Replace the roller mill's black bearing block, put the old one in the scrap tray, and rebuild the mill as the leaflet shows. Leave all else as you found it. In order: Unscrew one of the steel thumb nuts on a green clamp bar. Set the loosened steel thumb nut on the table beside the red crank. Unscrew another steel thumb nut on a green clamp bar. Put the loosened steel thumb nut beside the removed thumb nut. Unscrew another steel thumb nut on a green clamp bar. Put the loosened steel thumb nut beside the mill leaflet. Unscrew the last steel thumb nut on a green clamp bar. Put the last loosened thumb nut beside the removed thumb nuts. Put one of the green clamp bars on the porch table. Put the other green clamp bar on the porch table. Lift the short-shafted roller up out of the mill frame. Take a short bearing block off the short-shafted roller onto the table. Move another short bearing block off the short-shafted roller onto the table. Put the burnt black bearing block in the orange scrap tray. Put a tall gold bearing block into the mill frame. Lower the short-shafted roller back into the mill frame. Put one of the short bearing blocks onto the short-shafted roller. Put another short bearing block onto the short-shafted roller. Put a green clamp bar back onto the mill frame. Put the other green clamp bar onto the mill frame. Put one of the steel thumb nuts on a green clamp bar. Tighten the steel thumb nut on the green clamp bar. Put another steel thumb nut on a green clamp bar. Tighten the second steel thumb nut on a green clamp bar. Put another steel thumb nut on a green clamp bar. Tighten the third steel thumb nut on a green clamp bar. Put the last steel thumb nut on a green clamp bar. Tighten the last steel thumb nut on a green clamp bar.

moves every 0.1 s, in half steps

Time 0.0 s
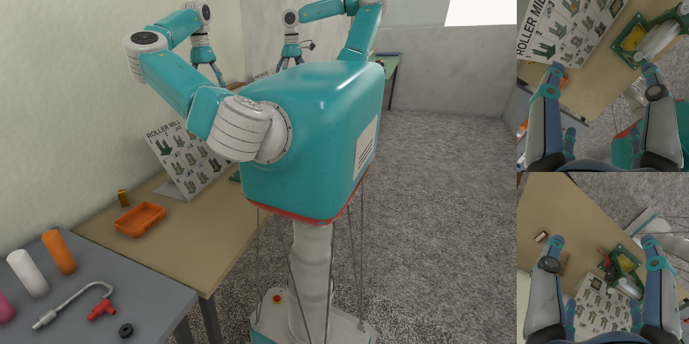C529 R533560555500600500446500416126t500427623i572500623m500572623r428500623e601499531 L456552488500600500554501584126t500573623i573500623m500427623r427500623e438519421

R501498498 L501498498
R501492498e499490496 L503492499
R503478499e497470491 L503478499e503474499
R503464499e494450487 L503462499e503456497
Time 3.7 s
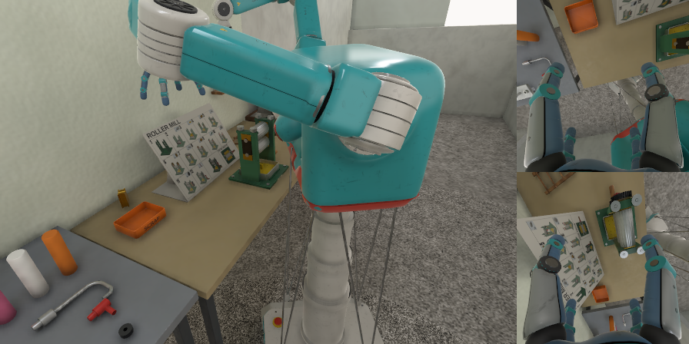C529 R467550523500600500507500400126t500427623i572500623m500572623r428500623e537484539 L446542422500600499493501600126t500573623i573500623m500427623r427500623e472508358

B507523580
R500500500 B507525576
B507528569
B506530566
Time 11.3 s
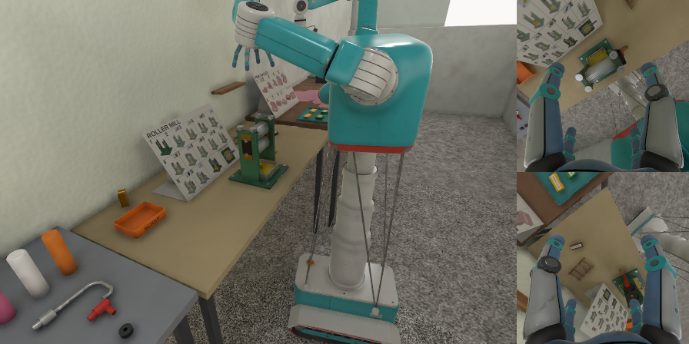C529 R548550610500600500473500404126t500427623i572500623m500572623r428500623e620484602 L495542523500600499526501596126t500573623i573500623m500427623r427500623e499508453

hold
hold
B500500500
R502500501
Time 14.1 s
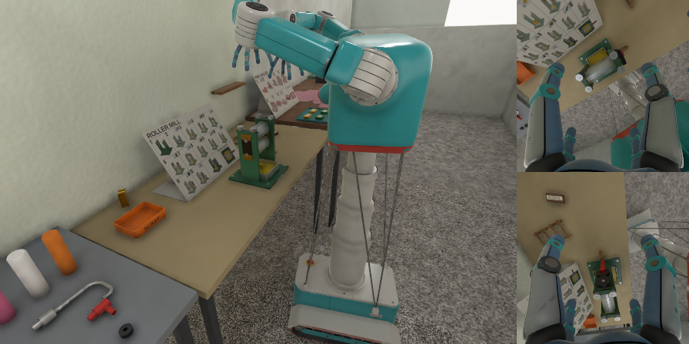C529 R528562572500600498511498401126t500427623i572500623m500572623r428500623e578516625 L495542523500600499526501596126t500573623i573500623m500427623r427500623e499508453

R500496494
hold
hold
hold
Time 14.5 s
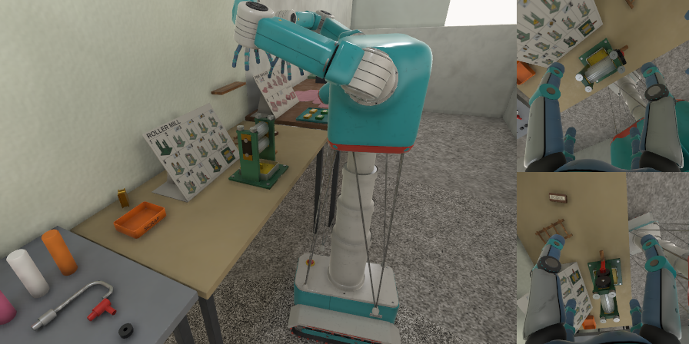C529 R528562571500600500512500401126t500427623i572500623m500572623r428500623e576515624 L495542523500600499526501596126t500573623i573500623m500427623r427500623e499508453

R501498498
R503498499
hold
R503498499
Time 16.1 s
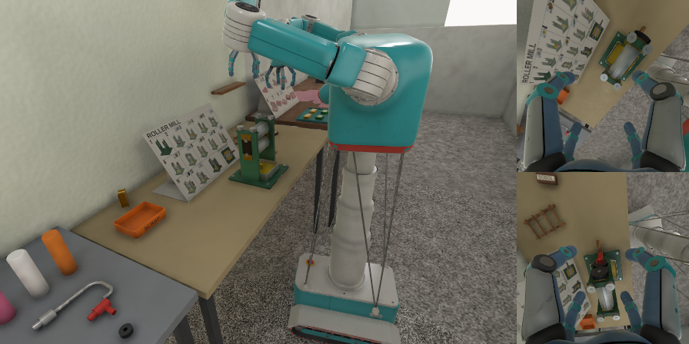C529 R520570555501600500510500401086t500447623i546500623m500546623r454500623e558519616 L485546509482598501566511575098t500557623i554500624m500446624r446500624e492508438

R472530438499502502500t500508500i488500500m500488500r512500500 L479510466493532515500t500502500i505500500m500496500r495500500
R472530438t500509500i488500500m500488500r512500500 L479508466493532515500
R472532438500502500500t500508500i488500500m500488500r512500500 L479508466493532515500
R472532438t500512500i495500500m500495500r505500500 L480508464491532514500
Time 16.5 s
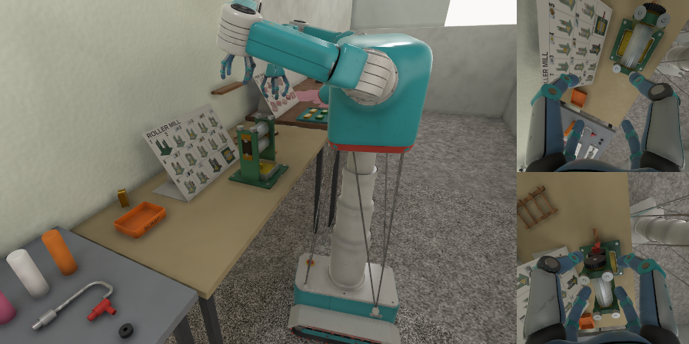C529 R513578542501600500509500400062t500457623i533500623m500533623r467500623e544523607 L480549502472596503580522556098t500557624i555500624m500446624r445500624e490509429

R474532443499502502500t500512500i495500500m500495500r505500500 L480510464489532513500i504500499r496500499
R479532453t500512500i497500500m500497500r503500500 L479510466489532515500
R487532468t500504499i490500498m500490498r510500498e477516474 L479508466489532515500
R495532484t500516494i473500488m500473488r527500488e488510486 L479508466489530515500
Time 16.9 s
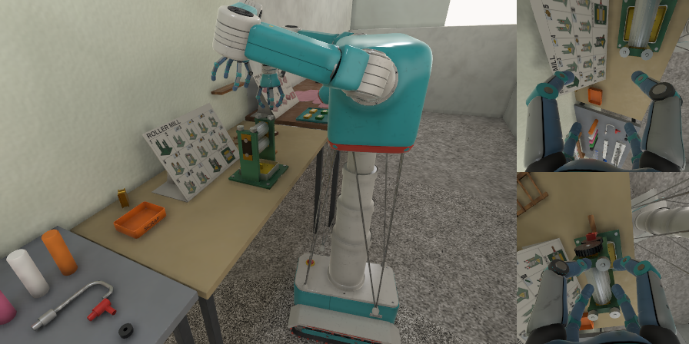C529 R508585533500600500508500400043t500470623i527500623m500527623r473500623e536527598 L475551495462593503588535533103t500559623i559500623m500442624r441500623e489510421

R498526493t500504499i495500498m500495498r505500498e495512496 L480510464489530515500
R501516498t500514495i486500493m500486493r514500493 L479510466487530515500
R503508499t500494503i515500506m500515506r485500506 L479508466485530514500
R502502501500502500500t500494503 L480510464485530514500
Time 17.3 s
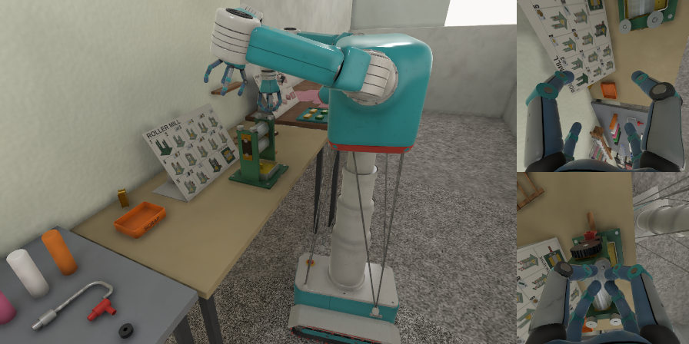C529 R508589532500600500508500400019t500481619i513500618m500513618r487500618e535529598 L470554488453588504588546509104t500559623i559500623m500442624r441500623e489511413

L480510464484528516500
L478508464484528516500
L479508466482528515500
L479510466482528515500
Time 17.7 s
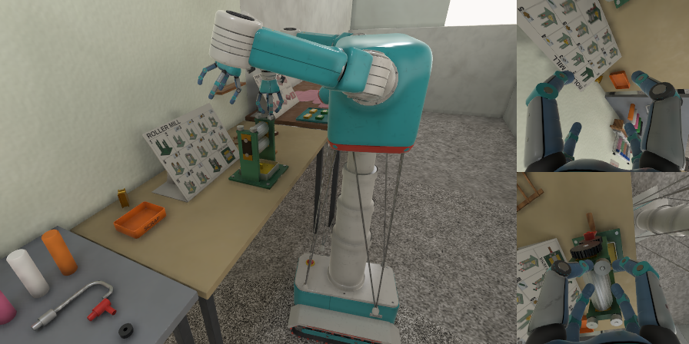C529 R508589532500600500507500400040t500473623i527500623m500527623r473500623e535529598 L465556480445583505582555484104t500559623i559500623m500442624r441500623e490512405

R503498499 L479510466482528515500
L480510464481526515500
L480508464481524515500
L478510465480526517500
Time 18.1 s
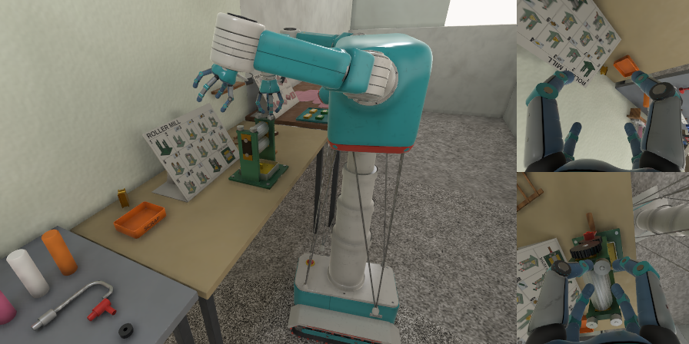C529 R508589532500600500507500400041t500473623i527500623m500527623r473500623e535529598 L460558473437577506570560461104t500559623i559500623m500442624r441500623e492513397

L478510465478526516500
L478510464478524516500
L479508466478522516500
L481510467478522516500
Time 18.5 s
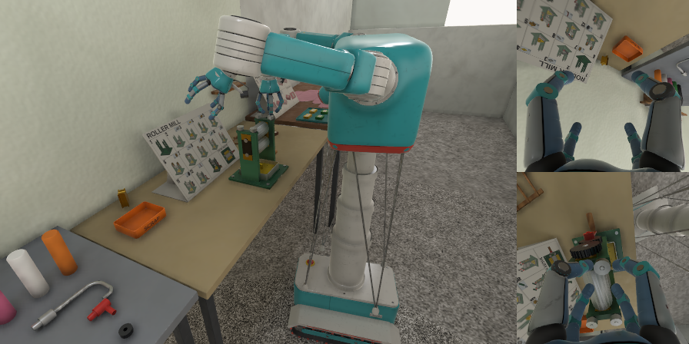C529 R508589532500600500507500400041t500473623i527500623m500527623r473500623e535529598 L454561465429570507553559440104t500559623i559500623m500442624r441500623e494514390

L482508471481520513500
L485506474484516512500
L489504482487512508500
L495502488492506506500
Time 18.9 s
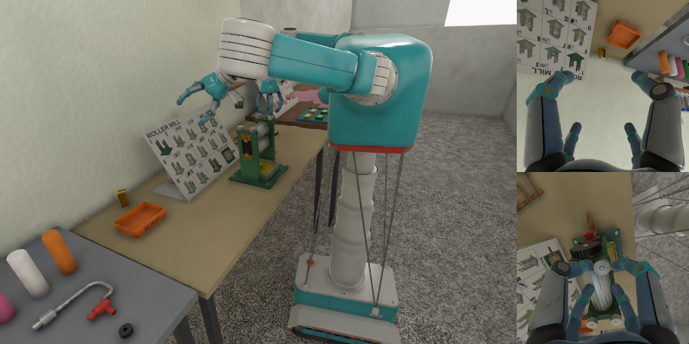C529 R508589532500600500507500400041t500473623i527500623m500527623r473500623e535529598 L451562460424565508539555426104t500559623i559500623m500442624r441500623e496515385

L498500493497502503500
hold
hold
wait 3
L504496499
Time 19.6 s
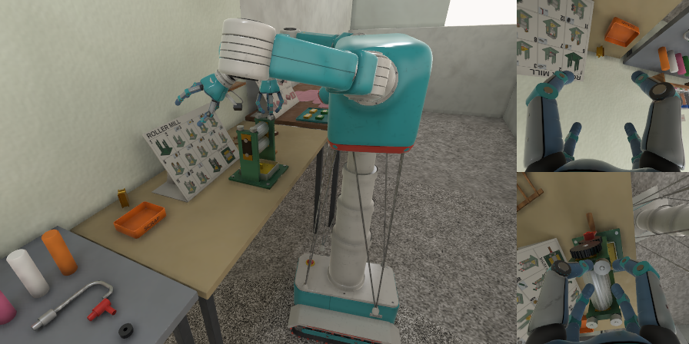C529 R508589532500600500507500400041t500473623i527500623m500527623r473500623e535529598 L450563459424564508538555425104t500559623i559500623m500442624r441500623e496516384

hold
hold
hold
R502510501t500502499i497500499m500496499r503500499
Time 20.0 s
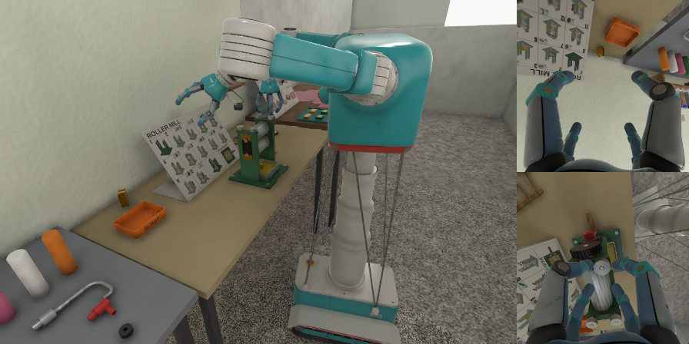C529 R508590532500600500507500400041t500473623i527500623m500527623r473500623e535529598 L450562459424564508538555425104t500559623i559500623m500442624r441500623e496515384

R501524503t500507498i490500497m500490497r510500497
R503528503t500502500i496500499m500496499r504500499 L502498501
R503524503t500506498i491500497m500491497r509500497
R502514501t500498501i504500501m500504501r496500501
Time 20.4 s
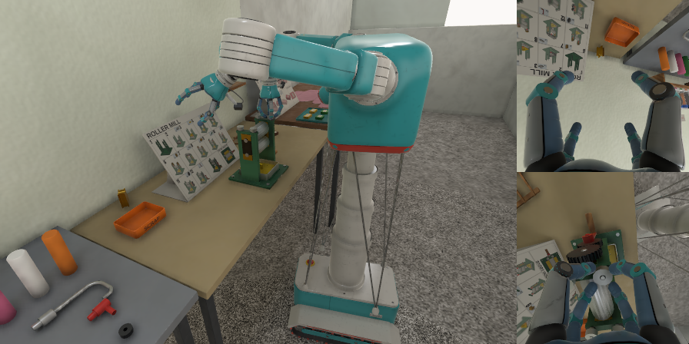C529 R508595532500600500507500400027t500478622i519500621m500519621r481500621e535532598 L450562459424564508538554425104t500559623i559500623m500442624r441500623e496515384

R503504499i505500502m500505502r495500502
hold
Rt500503501i498500501m500498501r502500501
Ri496500500
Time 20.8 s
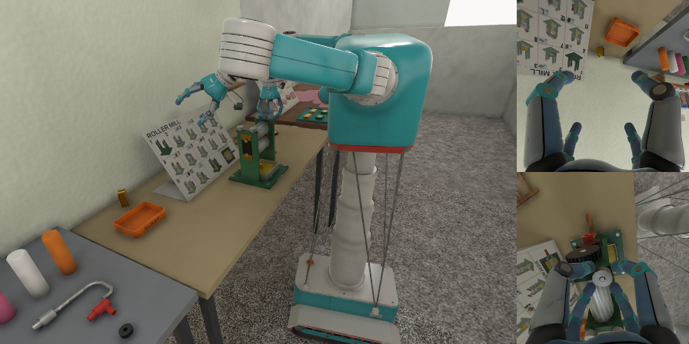C529 R508596532500600500507500400032t500477623i523500623m500523623r477500623e535533598 L450562459424564508538555425104t500559623i559500623m500442624r441500623e496515384

Rt500505500i495500500m500495500r505500500
Rt500505500i495500500m500495500r505500500
Rt500503499i497500499m500497499r503500499
Rt500506497i492500496m500492496r508500496
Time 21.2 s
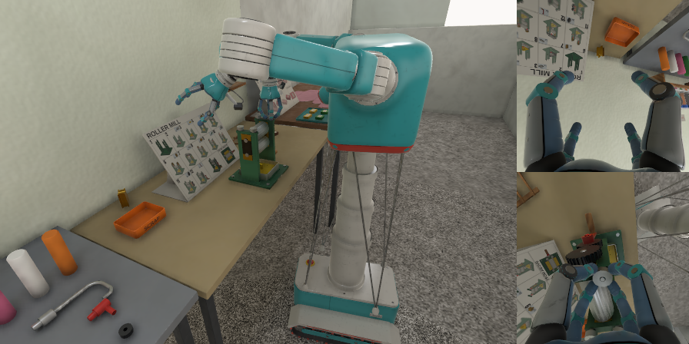C529 R508596532500600500507500400024t500481623i519500623m500518623r481500623e535533598 L450562459424564508538555425104t500559623i559500623m500442624r441500623e496515384

Rt500510495i486500493m500487493r514500493
R501498498t500511494i485500492m500485492r515500492
Ri486500493m500486493r514500493
Rm500487494
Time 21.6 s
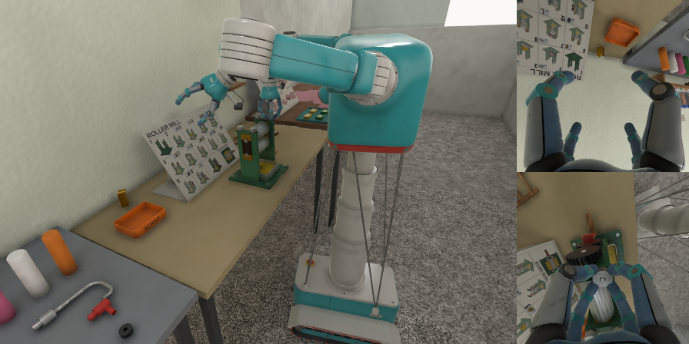C529 R508596532500600500507500400021t500482622i518500622m500517622r483500622e535533598 L450562459424564508538554425104t500559623i559500623m500442624r441500623e496515384

Rt500511495i485500493m500486493r514500493
Rt500509496i488500495m500489495r511500495
Rt500510495i486500493m500487494r513500494
R501496498500492500500t500512494i484500491m500485492r515500492
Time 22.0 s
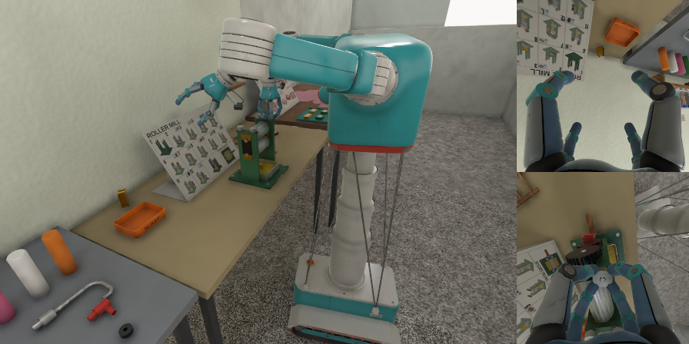C529 R508596532500600500508500400021t500482622i518500622m500517622r483500622e535533598 L450562459424564508538554425104t500559623i559500623m500442624r441500623e496515384

R501496498500454500500
R501496498500414500500i484500492
R501496498500396500500
R501496498500392500500
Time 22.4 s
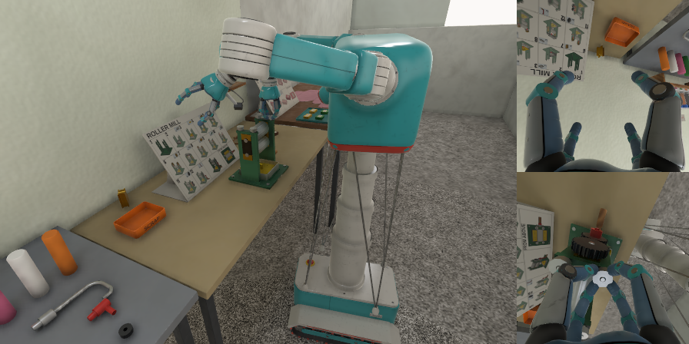C529 R508596532500600500555500417021t500482622i518500622m500517622r483500622e535533598 L450562459424564508538554425104t500559623i559500623m500442624r441500623e496515384

R501496498500390500500
R501496498502390501500
R501496498502390501500e500494500
R501496498500390500500
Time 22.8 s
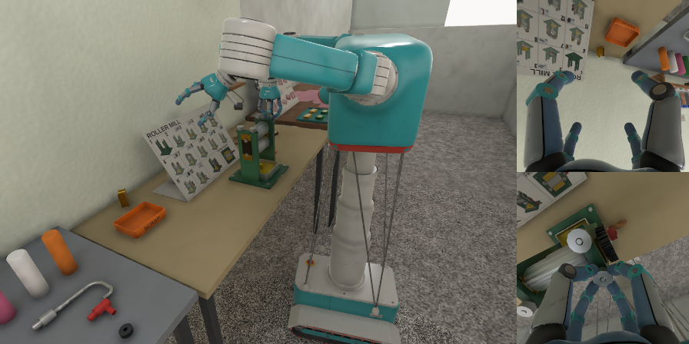C529 R508596532500600500600500492021t500482622i518500622m500517622r483500622e535533598 L450562459424564508538554425104t500559623i559500623m500442624r441500623e496515384

R501496498500390500500
R501496498500392500500
R499496497502390501500
R499496497502390501500
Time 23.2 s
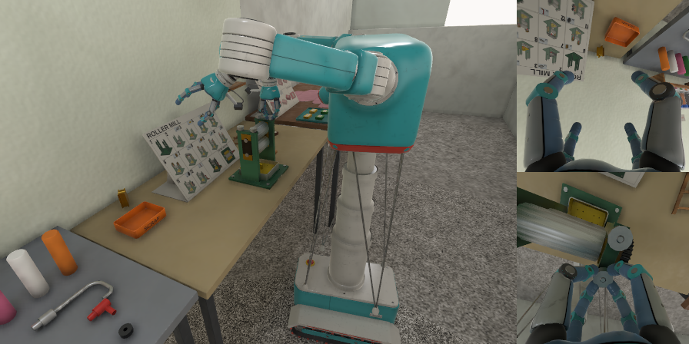C529 R508596533500600500575500567021t500483622i518500622m500517622r483500622e535534598 L450562460424564508538554425104t500559623i559500623m500442624r441500623e496515384

R501496498500390500500
R501496498500390500500
R499496497502390501500e499496497
R499496496502390501500
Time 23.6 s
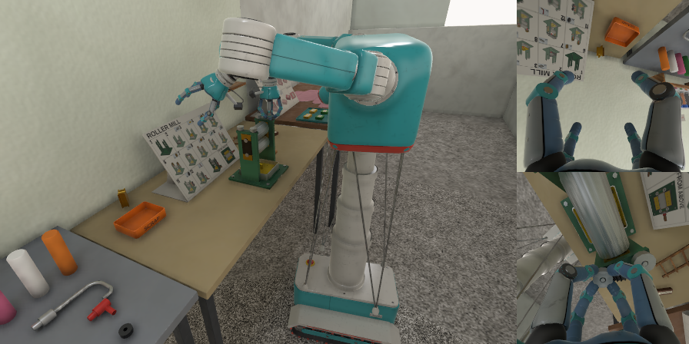C529 R508596533500600500504500600021t500483622i517500622m500517622r483500622e535534598 L450562459424564508538555425104t500559623i559500623m500442624r441500623e496515384

R501496496500390500500
R501496498500390500500
R501496496500390500500
R501496496502390501500
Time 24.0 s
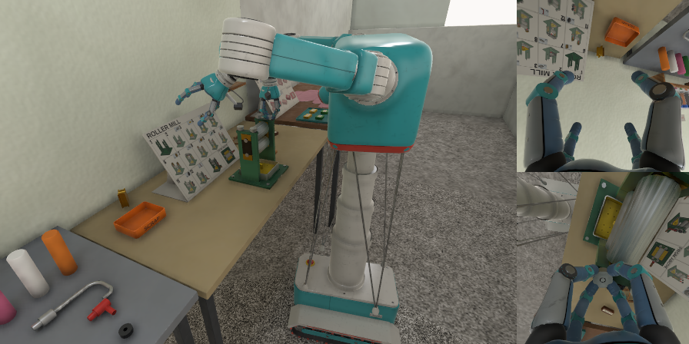C529 R508596533500600500431500572021t500483622i517500622m500517622r483500622e536534599 L450562459424564508538554425104t500559623i559500623m500442624r441500623e496515384

R501496496502390501500
R501496496503390499500e497492495
R501496496501390498500
R501496498500390500500
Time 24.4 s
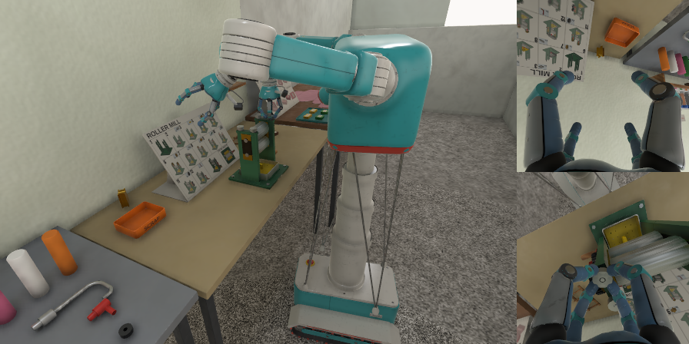C529 R508596533500600500400500501021t500482622i517500622m500517622r482500622e535534598 L450562459424564508538554425104t500559623i559500623m500442624r441500623e496516384

R501496498500390500500
R501496498502390501500
R501496498502390501500
R501496498502396501500t500509496i488500494m500488495r512500495
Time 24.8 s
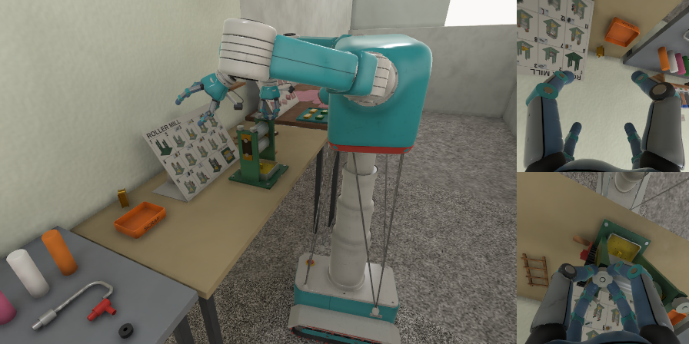C529 R508596533500600500430500429021t500482622i517500622m500517622r483500622e536535598 L450562459424564508538555425104t500559623i559500623m500442624r441500623e496516384

R501496498500434500500t500503498i496500498m500496498r504500498
R501496498500474500500t500499500i501500500m500501500r499500500
Rt500498500i502500500m500502500r498500500
R503498499500508500500t500497500i503500500m500503500r497500500
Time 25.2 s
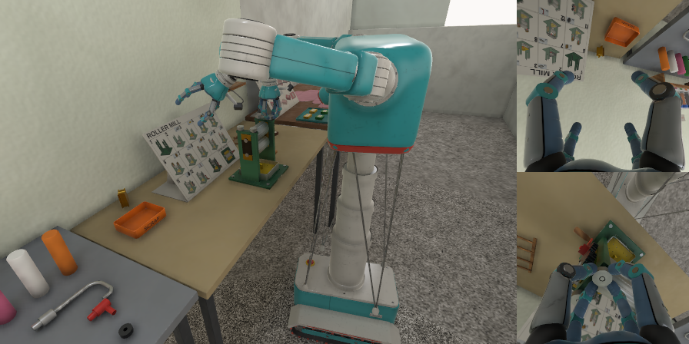C529 R508595532500600500445500416026t500479623i520500622m500518622r480500622e535535598 L450562459424564508538555425104t500559623i559500623m500442624r441500623e496516384

R503498499500546500500t500497500i504500500m500504500r496500500
R502498501500586500500t500495500i506500501m500506501r494500501e500494500
R502498501500604500500m500506501
R502500501499608502500
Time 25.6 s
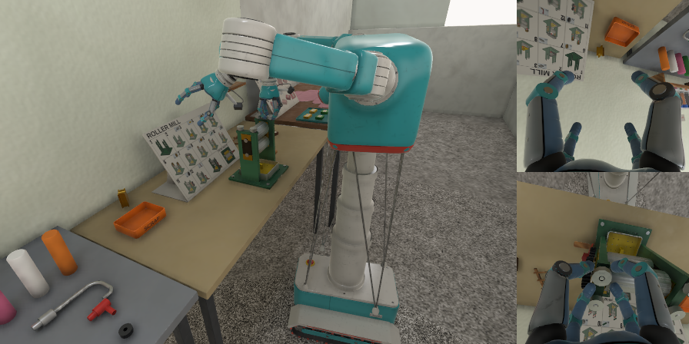C529 R508595532500600500407500464036t500474623i525500623m500524623r475500623e535534598 L450562459424564508538555425104t500559623i559500623m500442624r441500623e496515384

R503500499497610501500i502500500r498500500
R503498499498608499500m500502500
R502498501498610499500t500499500i501500500r499500500e500496500
R502498501500610500500
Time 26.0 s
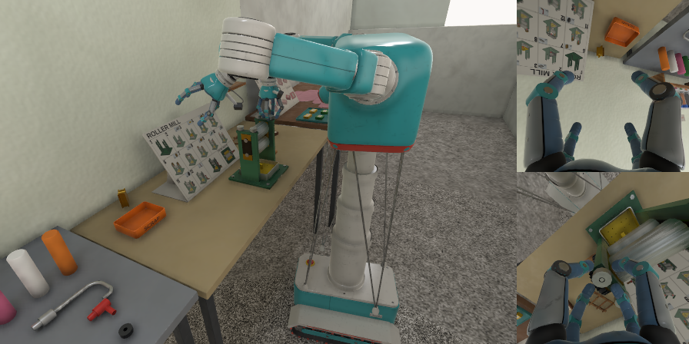C529 R508595532500600500410500543039t500474623i526500623m500526623r474500623e535534598 L450562459424564508538555425104t500559623i559500623m500442624r441500623e496515384

R502498501499608502500
R503500499499610502500
R503498499497610501500
R503498499498608499500e500494500 Le502500501
